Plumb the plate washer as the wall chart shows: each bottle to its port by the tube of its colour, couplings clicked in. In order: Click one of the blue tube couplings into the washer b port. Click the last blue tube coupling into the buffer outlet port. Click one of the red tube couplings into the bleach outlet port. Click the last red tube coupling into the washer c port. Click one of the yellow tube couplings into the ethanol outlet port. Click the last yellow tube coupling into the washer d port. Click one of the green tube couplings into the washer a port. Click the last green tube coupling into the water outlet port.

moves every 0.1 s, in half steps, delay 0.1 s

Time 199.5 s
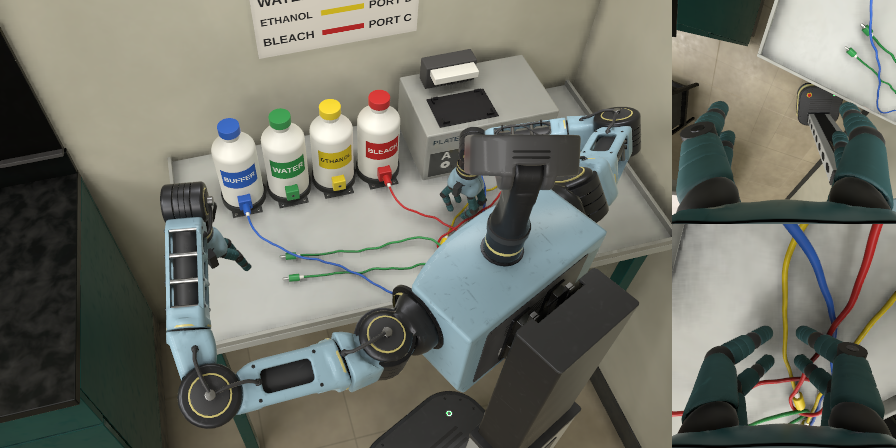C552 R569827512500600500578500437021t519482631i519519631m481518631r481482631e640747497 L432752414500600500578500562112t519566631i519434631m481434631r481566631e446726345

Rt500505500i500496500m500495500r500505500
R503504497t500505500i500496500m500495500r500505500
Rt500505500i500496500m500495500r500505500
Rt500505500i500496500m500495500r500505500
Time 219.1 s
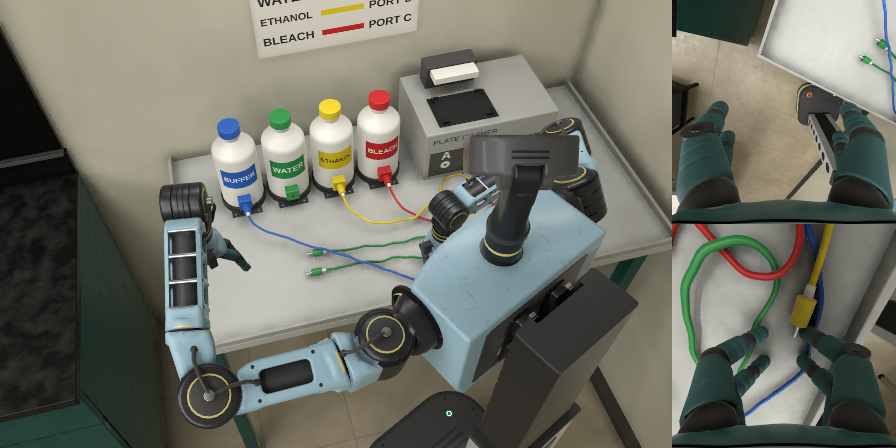C552 R551828468500600500541500409031t519477631i519524631m481522631r481476631e618759502 L432753414500600500578500562112t519566631i519434631m481434631r481566631e446726344

Rt500500501
Rm500504500
Rt500499500
Rm500504501
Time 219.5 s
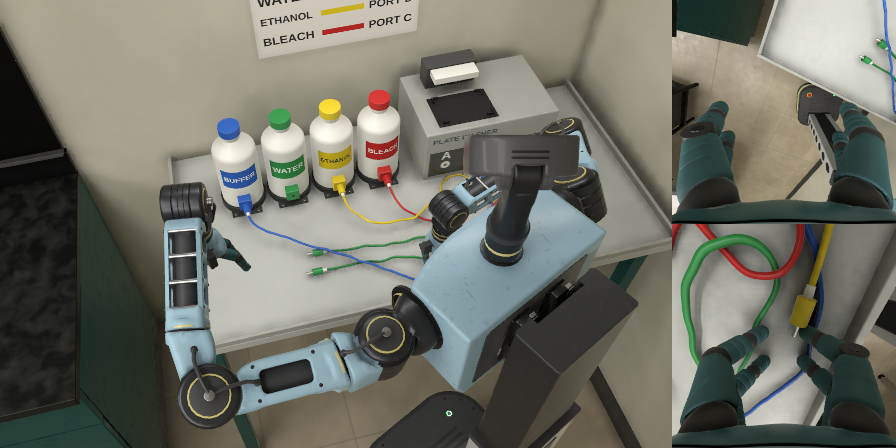C552 R551828468500600500541500409030t519477632i519523632m481523631r481476631e618759502 L432753414500600500578500562112t519566631i519434631m481434631r481566631e446726344

Rt500499500
R501496499
R499488499i500500499
R497472497
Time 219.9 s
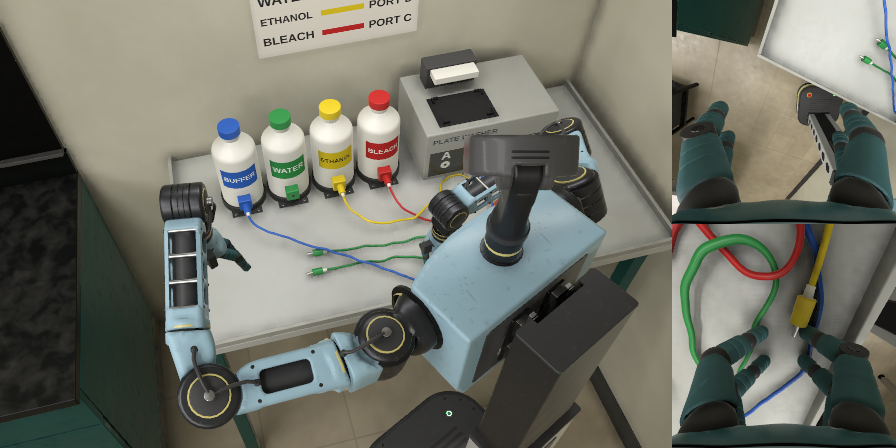C552 R551827468500600500541500409031t519476631i519524632m481524632r481476631e618759502 L432753414500600500578500562112t519566631i519434631m481434631r481566631e446726344

R499452499
R506440506m500501500
R519434521499500499500m500498499
R531440542499502499500
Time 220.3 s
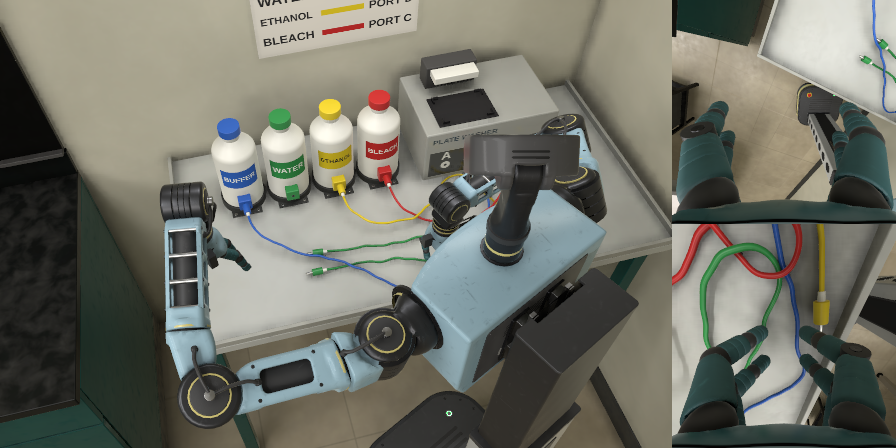C552 R551819469500600500541500409031t519476631i519523631m481526632r481476631e619755503 L432753414500600500578500562112t519566631i519434631m481434631r481566631e446726345

R543450565499504499500
R551466579500506500500
R557482590500506500500
R554492587
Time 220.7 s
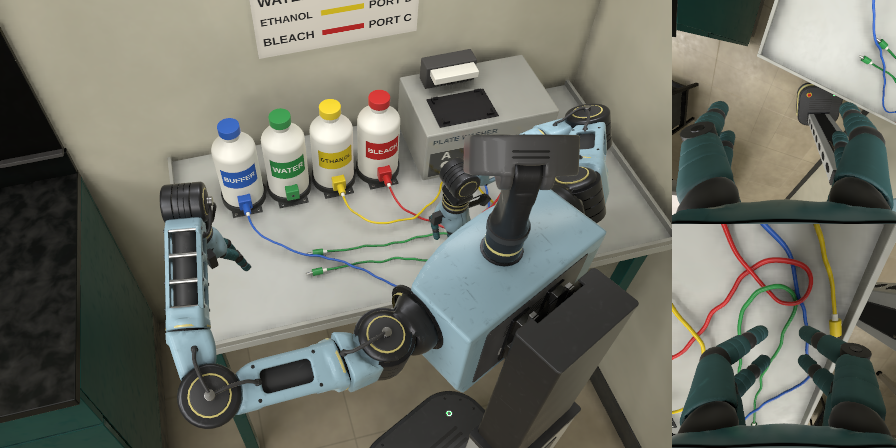C552 R557812479500600500539500408031t519476631i519523631m481524631r481476631e628749503 L432753414500600500578500562112t519566631i519434631m481434631r481566631e446726344

R549498576500504500500
R534498556501504499500
R523500537
R513500518
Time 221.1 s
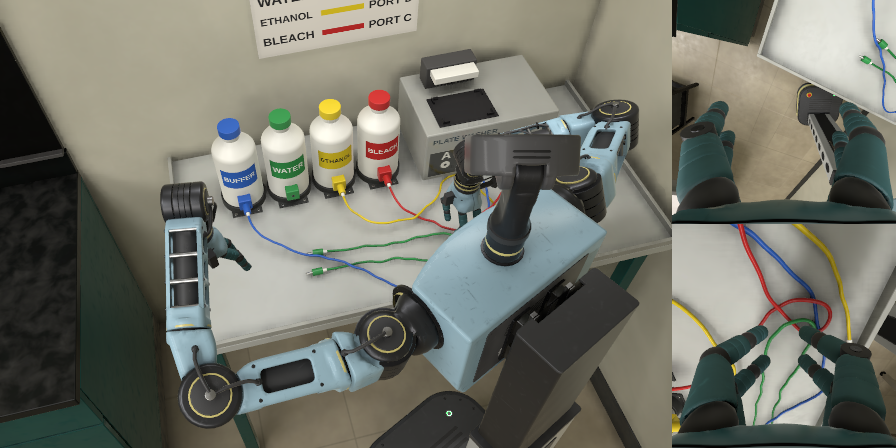C552 R565812492500600499537499407031t519476631i519523631m481524631r481476631e640743498 L432752414500600500578500562112t519566631i519434631m481434631r481566631e446726345

hold
hold
hold
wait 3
R499500499
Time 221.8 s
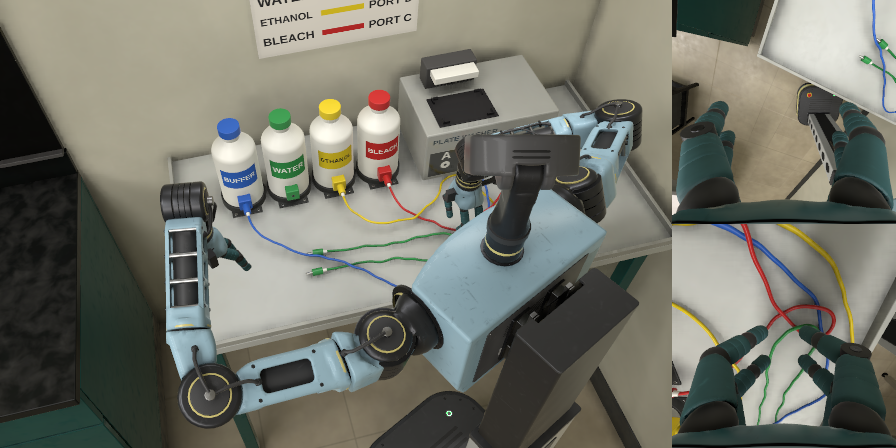C552 R565812493501600500536500407031t519476631i519523631m481524631r481476631e640742498 L432752414500600500578500562112t519566631i519434631m481434631r481566631e446726345

hold
hold
hold
hold
B496499500
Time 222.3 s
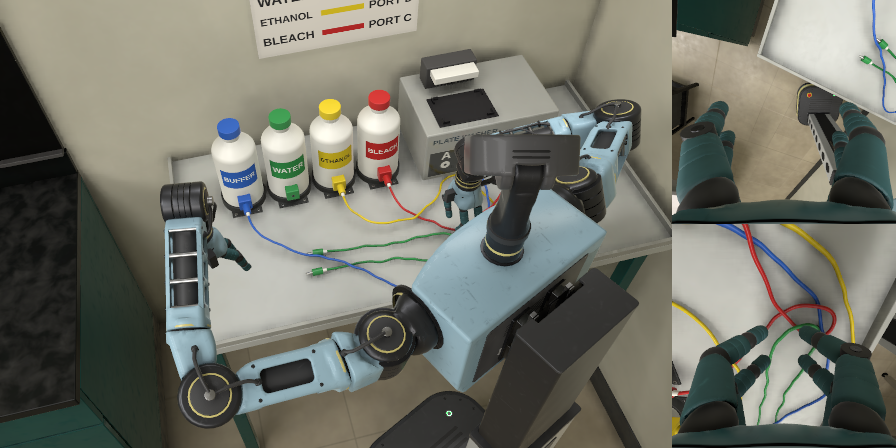C552 R565812493501600500536500407031t519476631i519523631m481524631r481476631e640743498 L432752414500600500578500562112t519566631i519434631m481434631r481566631e446726345

B484497500
B468495500
B456493500
B451492500
